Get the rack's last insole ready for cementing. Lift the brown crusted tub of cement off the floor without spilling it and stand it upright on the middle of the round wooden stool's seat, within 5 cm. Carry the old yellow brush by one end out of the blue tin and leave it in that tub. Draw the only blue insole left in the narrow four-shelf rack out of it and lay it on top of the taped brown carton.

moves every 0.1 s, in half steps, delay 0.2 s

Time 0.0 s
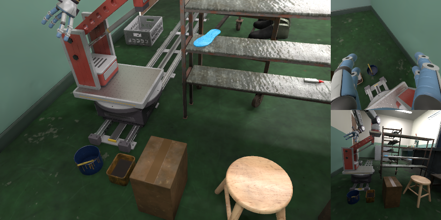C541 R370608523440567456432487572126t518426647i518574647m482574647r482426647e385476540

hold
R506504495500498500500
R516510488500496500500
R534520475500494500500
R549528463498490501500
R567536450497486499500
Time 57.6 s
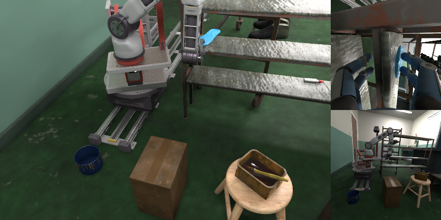C541 R536675584525534591509406533064t519462647i518542646m482542646r482462646e516560529

R483502451m500491500
R481502442i500492500m500491499
R480502441i500492499m500490499
R482502444i500498500m500498499r500501500
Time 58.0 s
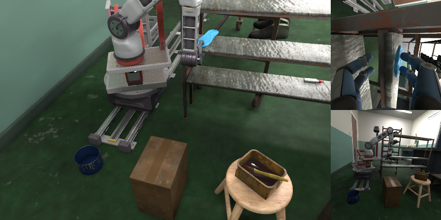C541 R534674578525534591509406533063t519462647i518540647m482541647r482462646e513559524

R485504451t500507499i500490499m500491499r500509499
R490502465t500501500i500499500m500500499r500501500
R494498483t500504500i500500499r500503500
R498496496t500504500i500502500r500503500
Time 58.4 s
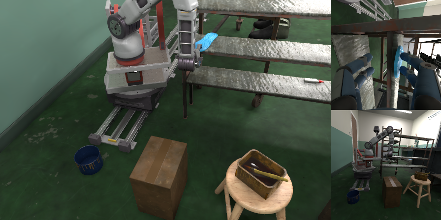C541 R531674568525534591509406533061t519463647i518540647m482541647r482464646e508560516

R501494502t500507499i500490499m500490499r500509499
R501492502t500501500i500499500m500498500r500501500
R501492502t500502500i500497500m500497500r500501500
R501494502t500504501i500496501m500496501r500503501
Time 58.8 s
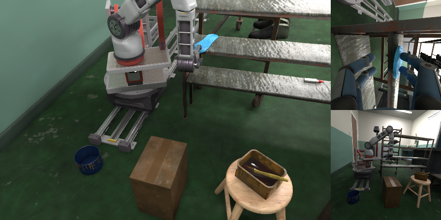C541 R530674566524534591509406533053t519469646i518538646m482539646r482470646e507559515

R501494502i500492500m500492500
R501492502t500505500i500489500m500489500
R501492502t500505500i500493500m500489500r500505500
R501494502t500507498i500492498m500492498r500510497
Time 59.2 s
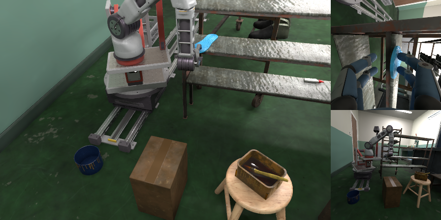C541 R530672567525534591509406533044t519473647i518533647m482533647r482473647e506558516

R501494502t500501500i500499500m500499500r500501500
R501494502t500502500i500497500m500498500r500502500
R499494503t500503501i500496501m500496501r500502502
R499494503t500504500i500493500m500492500
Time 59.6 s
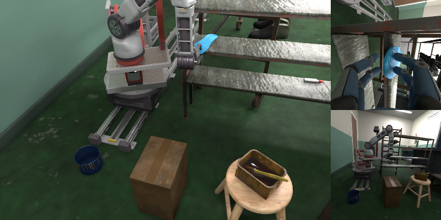C541 R530671567525534591509406533030t519479646i518525646m482525646r482480645e505556517

R501492502t500505500i500495500r500505500
R501492502t500505500i500495500m500494500r500506500
R501494502t500505500i500495500m500495500r500506500
R501494502t500505500i500495500m500495500r500506500
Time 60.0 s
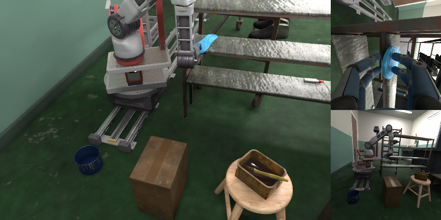C541 R530670567525534591509406533022t519483646i518520647m482520647r482482647e505555518

R501494502t500505500i500495500m500494500r500506500
R501494502t500505500i500495500m500494500r500506500
Rt500505500i500495500m500494500r500506500
Rt500505500i500494500m500493499r500507499
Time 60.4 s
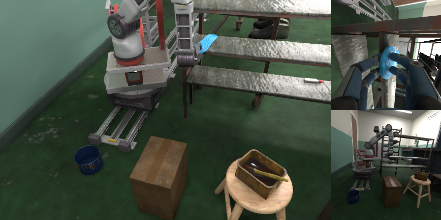C541 R531668568525534591509406533010t519489647i518515647m482515647r482489647e504554519

Rt500506500i500493499m500492499r500508499
Rt500507499i500491498m500496498r500509498
R499500498t500509496i500486494m500485494r500513494
R495496489502500499500t500518490i500472486m500472486r500526486
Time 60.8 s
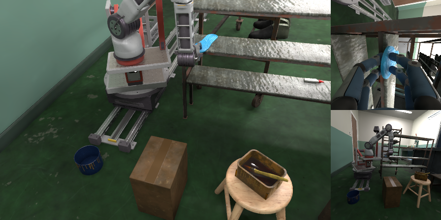C541 R531668568525534591509406533006t519492648i518514649m482514649r482491648e504553519

R490488476506500499500t500525485i500462477m500461477r500535477
R485480456510500497500i500461477m500460477
R481476438510500497500m500461477
R476474423510500497500
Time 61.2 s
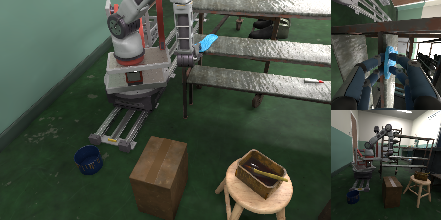C541 R530667566525533591509405531003t519495647i518514648m482514648r482495647e503553517

R471472412510500497500
R469474404508500498500
R467476398506500499500
R466478397
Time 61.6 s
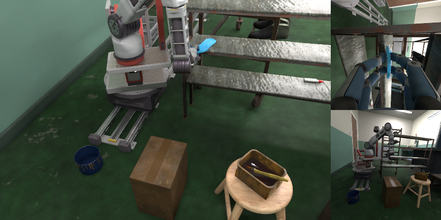C541 R525661551525526593507403525002t519496646i518513648m482513648r482496646e495554508

R465478395504500498500
R467480396504504498500
R470484397504510498500
R480492408502522499500
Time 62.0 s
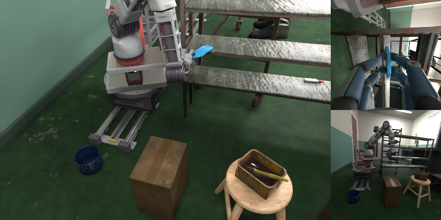C541 R518657531526523594506403522001t519496646i518513648m482513648r482496646e484554499

R488500419502532499500
R495506429502538499500
R497510435500538500500
R500510440500538500500
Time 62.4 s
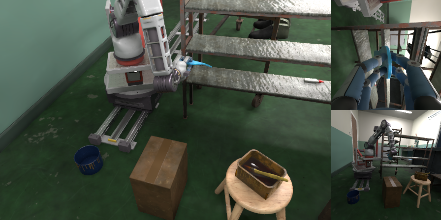C541 R514655512538521590508402519001t519496646i518513648m482513648r482496646e473556491

R500510445500538500500
R501510451500534500500
R501510457498530501500
R500508469500522500500
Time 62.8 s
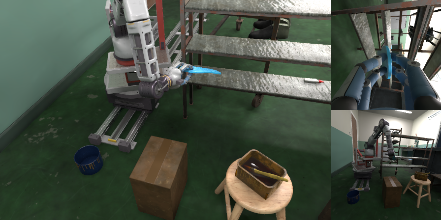C541 R515657499560521577513402516001t519496646i518513648m482513648r482496646e465558487

R500504478500516500500
hold
hold
hold
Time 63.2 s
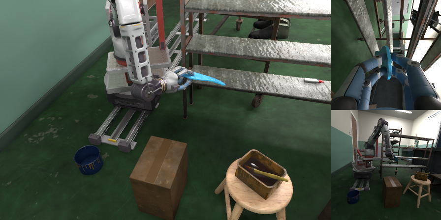C541 R515658492572521566515402514001t519496646i518513648m482513648r482496646e461558485

R502506495500506500500
R506512488500512500500
R508522480500520500500
R513530476500526500500
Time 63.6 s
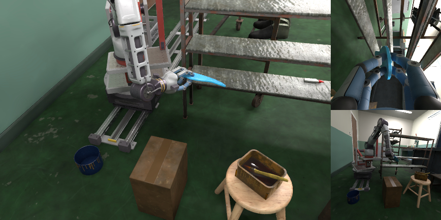C541 R515658491573521564516402514001t519496646i518513648m482513648r482496646e460558485

R514538469500532500500
R515540466498536501500
R512540465498540501500
R511540468500540500500
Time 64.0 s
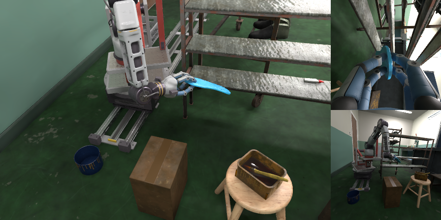C541 R518664486583521551518402511001t519496646i518513648m482513648r482496646e459562482

R510538471500540500500
R508536471498540501500t499522487
R508532474498540501500
R504532476500540500500
